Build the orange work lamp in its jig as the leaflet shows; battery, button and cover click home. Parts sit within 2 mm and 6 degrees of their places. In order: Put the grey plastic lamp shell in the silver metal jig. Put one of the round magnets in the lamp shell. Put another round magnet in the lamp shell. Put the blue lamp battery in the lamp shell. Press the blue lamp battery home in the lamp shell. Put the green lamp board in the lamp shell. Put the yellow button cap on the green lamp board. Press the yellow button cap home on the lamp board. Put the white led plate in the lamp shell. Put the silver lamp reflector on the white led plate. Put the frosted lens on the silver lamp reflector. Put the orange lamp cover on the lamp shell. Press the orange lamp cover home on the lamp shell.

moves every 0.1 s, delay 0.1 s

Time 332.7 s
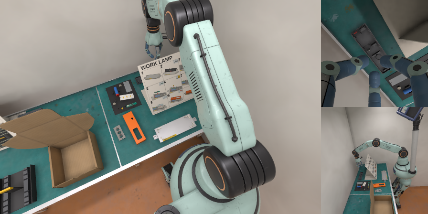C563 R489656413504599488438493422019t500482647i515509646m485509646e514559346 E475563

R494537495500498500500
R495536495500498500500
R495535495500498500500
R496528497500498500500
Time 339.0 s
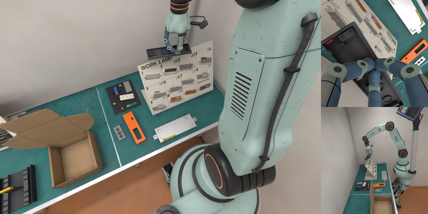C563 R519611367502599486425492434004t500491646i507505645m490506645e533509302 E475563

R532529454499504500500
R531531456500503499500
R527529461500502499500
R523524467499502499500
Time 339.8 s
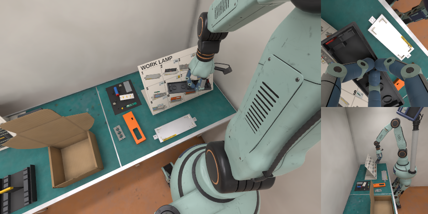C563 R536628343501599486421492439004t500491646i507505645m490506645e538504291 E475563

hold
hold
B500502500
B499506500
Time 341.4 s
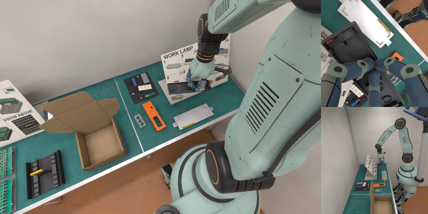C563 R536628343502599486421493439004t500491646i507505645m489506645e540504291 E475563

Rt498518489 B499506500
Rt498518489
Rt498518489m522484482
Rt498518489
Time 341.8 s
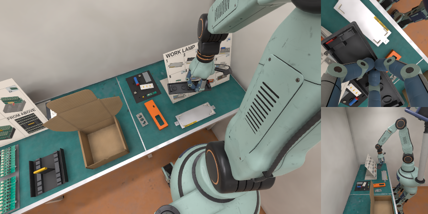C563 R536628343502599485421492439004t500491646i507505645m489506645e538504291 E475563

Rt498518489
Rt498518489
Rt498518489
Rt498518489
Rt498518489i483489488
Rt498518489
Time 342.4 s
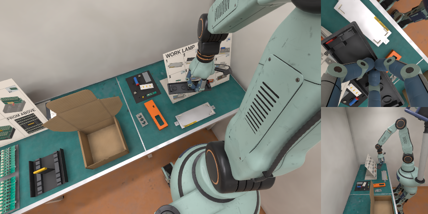C563 R536628343502599486421492439004t500491646i507505645m489506645e538504291 E475563

Rt498518489
R500502499t498518489
R501508499t498518489e500508499
R501515499t498518489m523484482e500517498
R501520497499500500500t498518489e499524497
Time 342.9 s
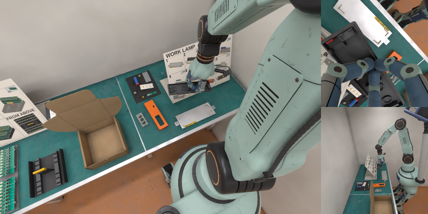C563 R537630342502599485421492439004t500491646i507505645m489506645e539505290 E475563

R500521498500500500500t498518489e499525497
R499524501t498518489e499525499
R499523503t498518489e500523499
R500520502t498518489e500522498
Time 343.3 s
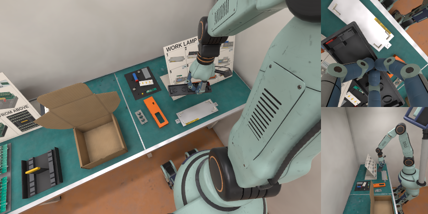C563 R537630341502599485421492439004t500491646i507505645m490506645e538506290 E475563

R500518500t498518489m523484481e500521497
R500519500t498518489e500521498
R500520501t498518489e500521499
R500521501t498518489e500521500
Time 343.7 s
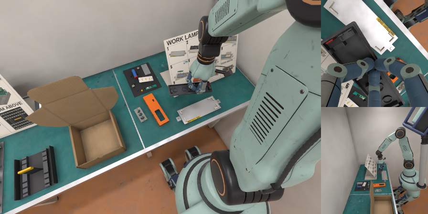C563 R537629341502599485421492439004t500491646i507505645m490506645e538506289 E475563

R500519501t498518489i484490489e500520499
R499520500t498518489e499520500
R500520500t498518489e499520500
R500520501t498518489e499519500
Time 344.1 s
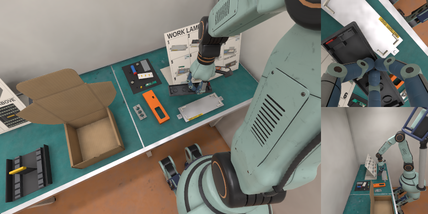C563 R537629341502599485421492439004t500491646i507505645m490506645e538505288 E475563

R500520501t498518489e499519500
R500520500t498518489e499519500
R500518500t498518489e499519498
R500513500501500500500t498518489e499518494
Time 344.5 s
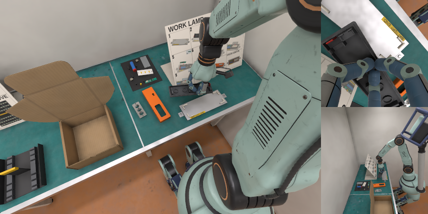C563 R538629340502599485421492439004t500491646i507505645m490506645e538506287 E475563

R500506500t498518489e500510495
Rt498518489e500503499
Rt498518489
Rt498518489
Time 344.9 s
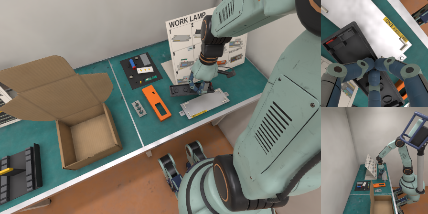C563 R538627339502599486421493439004t500491646i507505645m490506645e539506285 E475563

Rt498518489
Rt498518489
R500498499500503500500t498518489
R500492497500509500500t498518489i485490490
R500489495500517500500t498518489
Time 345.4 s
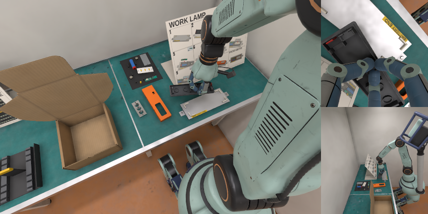C563 R538626339501599486417493444004t500491646i507505645m490506645e539505284 E475563

R501490493500526500500t498518489
R501492491500531500500t498518489
R501492491500533500500t498518489
R501494492500532500500t498518489
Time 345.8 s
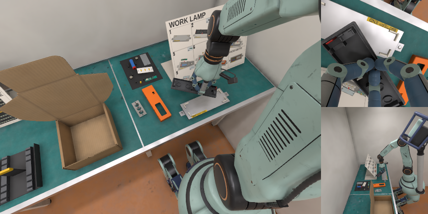C563 R538622335495599487401493485004t500491646i507505646m490506645e539503277 E475563

R501496493500532500500t498518489
R501498494501532500500t498518489
R501500495500532500500t498518489
R501502497500532500500t498518489
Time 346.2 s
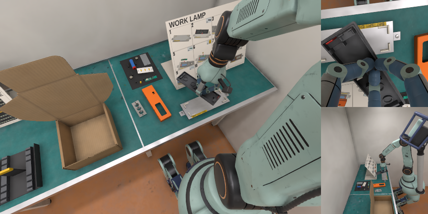C563 R538621333490599491406494533004t500491646i507505646m490506645e540502273 E475563

R502503498500532500500t498518489
R502504499500532500500t498518489
R502506500500532500500t498518489
R502507501500532499500t497518489
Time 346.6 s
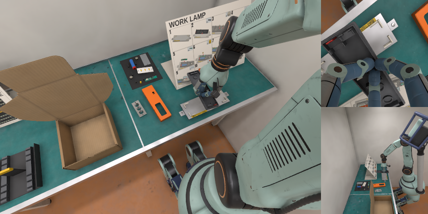C563 R539623332487599497433494574004t500491646i507505646m490506645e540502271 E475563

R502507502500532499500t497518489
R502508503500533500500t497518489
R503509504500533500500t497518488m523483480
R503510503500532499500t497518488
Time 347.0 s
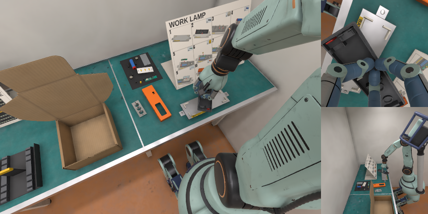C563 R540626334488599502476495597004t500491646i507505646m490506645e540502272 E475563

R502510503500532499500t497518489m523484481
R502511504500532500500t497518489i485491490m522484482
R502512504500533500500t497518489
R502514504500532500500t497518489
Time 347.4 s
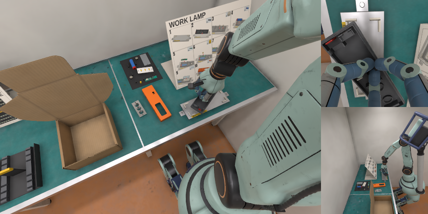C563 R541631335491599507526496597004t500491646i507504646m490506645e540503275 E475563

R502515503500529500500t497518489
R502515503500523500500t497518489
R501515502500514500500t497518489
R500511500501506500500t497518489
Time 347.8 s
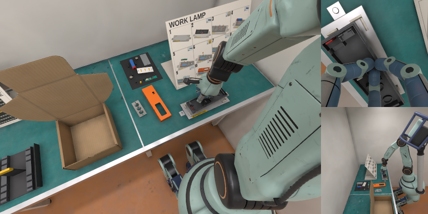C563 R542638337494599509557496582004t500491646i507504646m490506645e540504282 E475563

R500505500501502500500t497518489
Rt497518489
Rt497518489
Rt497518489
R500502500t497518489
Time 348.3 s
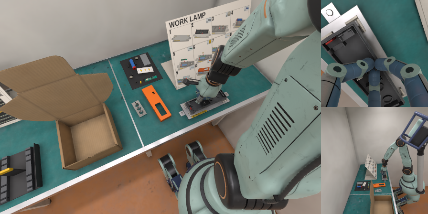C563 R542639337494599510558495581004t500491646i507504646m490506645e540505283 E475563

R501506500500499499500t497518489
R501509500t497518489
R501510500t497518489
R500508500t497518489
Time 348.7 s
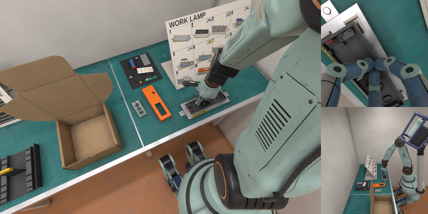C563 R542643337495599510557495582004t500491646i507504646m490506645e540506286 E475563

R500504500t497518489i486491491
Rt497518489
Rt497518489
Rt497518489m522483481
Rt499510495i493495496m512491492
Rt500501500i499500500m501500500
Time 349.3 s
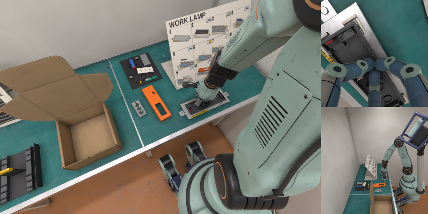C563 R542644337495599510557495582004t500491646i508505646m490506645e540506288 E475563

Rt500498500i502501500m498501500
Rt500497500i502501500m498501500
Rt500498499
hold
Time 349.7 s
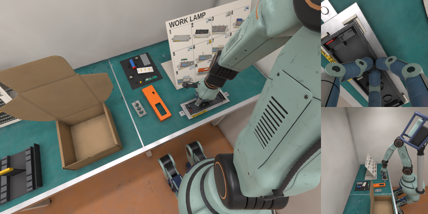C563 R542644337495599510557495582009t500487646i510506646m488507645e540506287 E475563

hold
hold
R500497500m498500499
R500492500
R500487500m499500500
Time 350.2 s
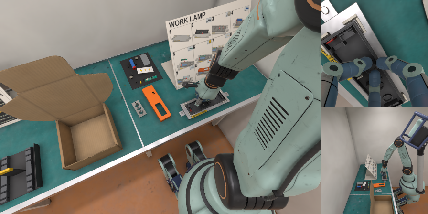C563 R542641337495599510557495582010t500487646i510506646m487507644e540506286 E475563

R500483500t500499501i502501500m500500501
R500482500t500498500i503502500m501500501
R500484500t500498500m501500501
R500490500t500498500m500500501
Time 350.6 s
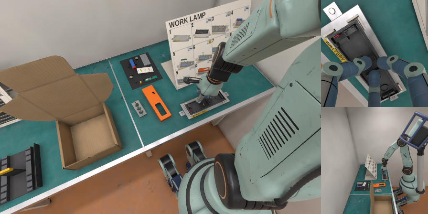C563 R542635337495599510557495582013t500486646i512507646m487507646e540503278 E475563

Rt500499501
hold
R500500500
hold
R496497501t500496500i504502500m496502500
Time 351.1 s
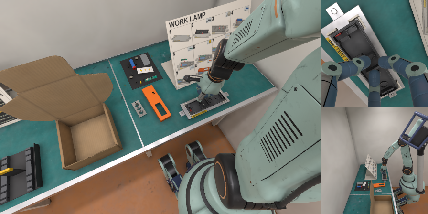C563 R542634337495599510557495582014t500485647i513508646m487508646e540503277 E475563

R488492504500499500500
R473491507499497500500m497502500
R456495511499495500500
R444500515498494500500
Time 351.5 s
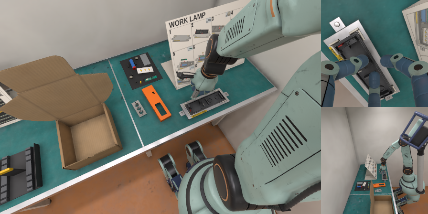C563 R531631340496600509554495584022t500481647i517510646m483509646e539503277 E475563

R439502517498493500500
R438503519498493500500
R440504520498494500500
R441504523498494500500
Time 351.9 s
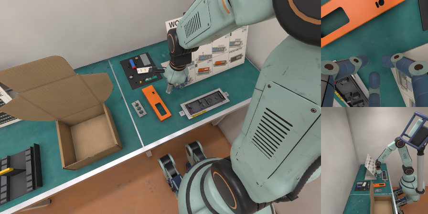C563 R505632348497600505545497589023t500481647i517510646m483510646e532508289 E475563

R441504526498493500500
R443504529498493500500
R446504531498493499500
R448505532499493499500
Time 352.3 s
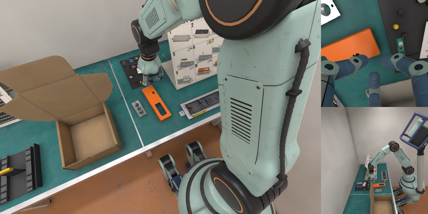C563 R480633360499600501535499593023t500481647i517510646m483510646e520518302 E475563

R452506531499494500500
R460507526499495500500
R469509520500496500500
R480512514
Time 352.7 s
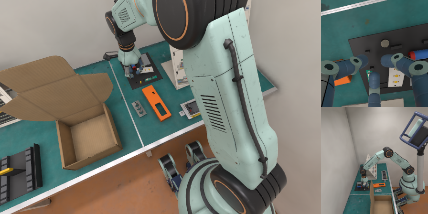C563 R462636371500600499528501596023t500481647i517510646m483510646e509530312 E475563

R490515507500499501500
R495513503
hold
hold
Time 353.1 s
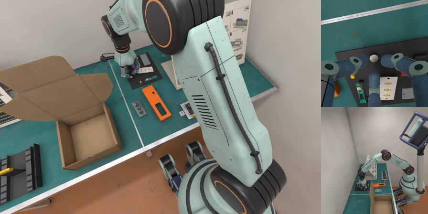C563 R459641373500600499527501596023t500481647i517510646m483510646e506535315 E475563

hold
R501507499
R502514499
R502516500
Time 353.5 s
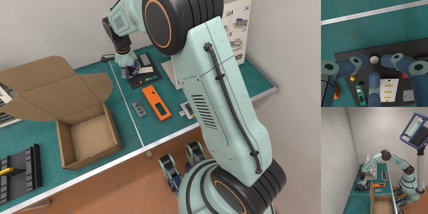C563 R459644373500600499527501596023t500481647i517510646m483510646e506536316 E475563

R501512500
R500507500
hold
R500502500t500505500i496498500m504498500
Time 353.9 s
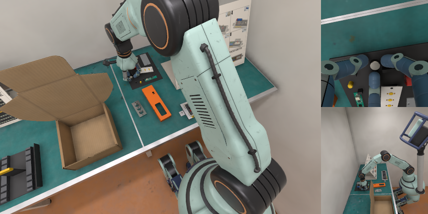C563 R459647373499600499527501596023t500481647i517510646m483510646e505537317 E475563

hold
Rt500505500
Rt500505500i496498500m504498500
Rt500505500i496498500m504498500
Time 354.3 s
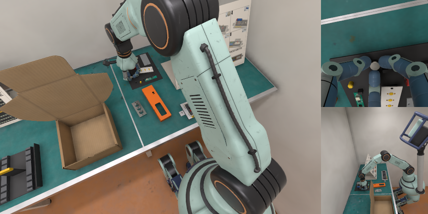C563 R459647373499600499527501596013t500486647i513508646m487508646e505537317 E475563

Rt500501500i499499500m501499500
Rt500503498i496497498m504498498
R500502500500499499500
R500502500
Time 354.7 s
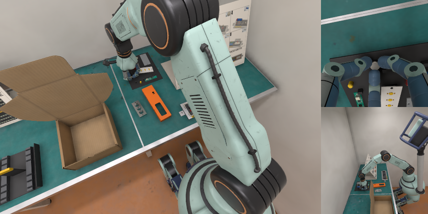C563 R459647373500600499527501596011t500487646i512507647m488507646e505537317 E475563

Ri497498498m503498498
hold
hold
R500501500
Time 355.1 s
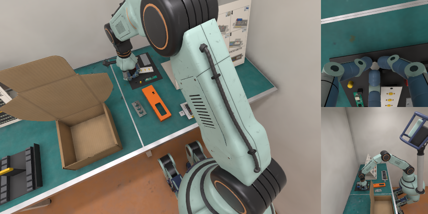C563 R459647373500600499526501596011t500487646i512507646m488507646e505537317 E475563

R500498500
R500495500
R500490500
R500487500
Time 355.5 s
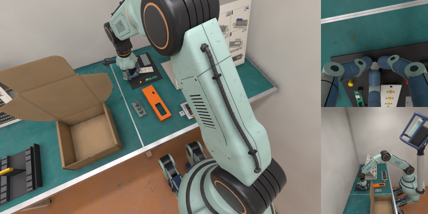C563 R460645373500600499526501596011t500487646i512507646m488507646e505536316 E475563

R500486500
R500488500
R500493500
hold
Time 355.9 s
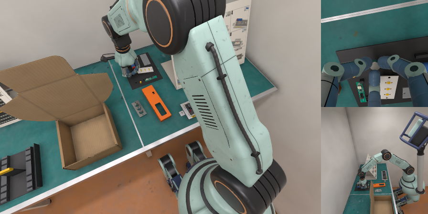C563 R460640373500600499526501596011t500487646i512507646m488507646e506534315 E475563

hold
hold
R506493496
R514487490
R528488479500499500500
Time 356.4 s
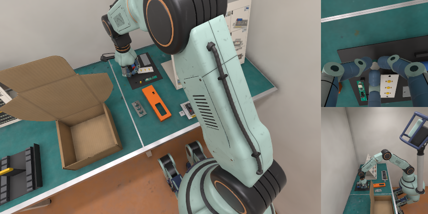C563 R461638371500600499526501596011t500487646i512507646m488507646e509530312 E475563

R542493469500497500500
R549497464500497500500
R551499464500497500500
R553500466499497500500
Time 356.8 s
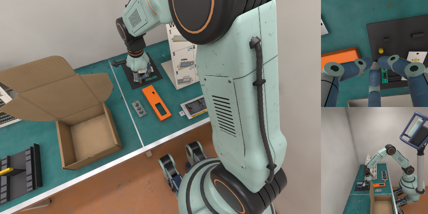C563 R479636358499600500523500597011t500487646i512507646m488507646e520517302 E475563

R555500468499497500500
R557500472499497500500
R558500477499497499500
R561500482499497499500
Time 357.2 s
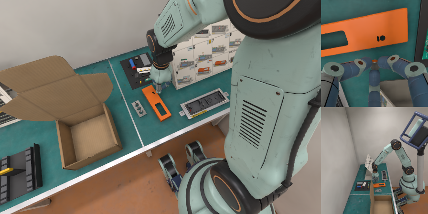C563 R507636344498600500518501598011t500487646i512507646m488507646e532509291 E475563

R562500486499497499500
R562500491500497499500
R563500495500497499500
R561501496499497499500
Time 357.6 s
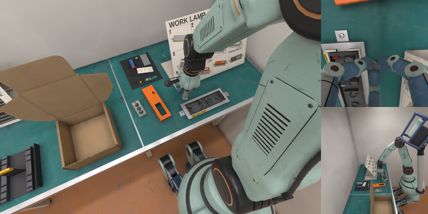C563 R531636339498600499514501599011t500487646i512507646m488507646e538505285 E475563

R555503497499497499500
R543507498
R532510499500498499500
R519514500
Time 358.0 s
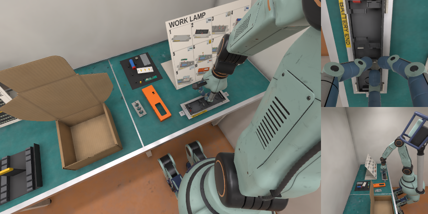C563 R553638338497600499510501600011t500487646i512507646m488507646e542506288 E475563

R508515500
R503510500
hold
hold
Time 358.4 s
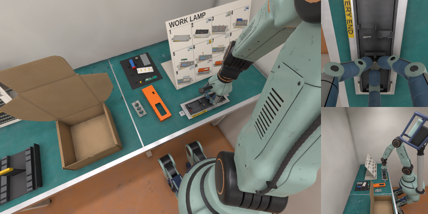C563 R555643338498600499509502600011t500487646i512507646m488507646e543508292 E475563

R500500501500500499500
hold
Rt500502499i496499498
hold
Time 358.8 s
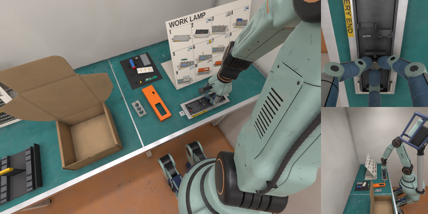C563 R556643338499600499509502600011t500487646i512507646m488507646e543508292 E475563

R499501500
R499502500
R500504500
R500505500
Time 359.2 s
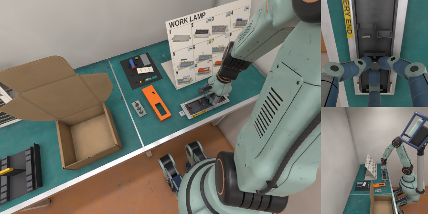C563 R555644338499600499509502600011t500487646i512508646m488507646e543508293 E475563

R500504500
hold
Ri498498499m504499498
hold
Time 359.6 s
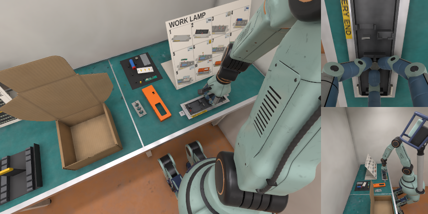C563 R555645338499600499509502600011t500487646i512508646m488507646e543509294 E475563

Rm503499499
Rt500501500i499500500m501500500
Rt500499500i501501500m499500500
Rt500497500i502502500m498501500
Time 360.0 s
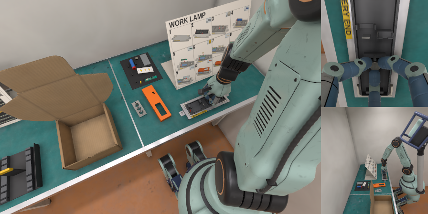C563 R555645338499600499509502600012t500487647i512508646m487507646e543509294 E475563

Ri502501500
hold
R500499500
R500494500
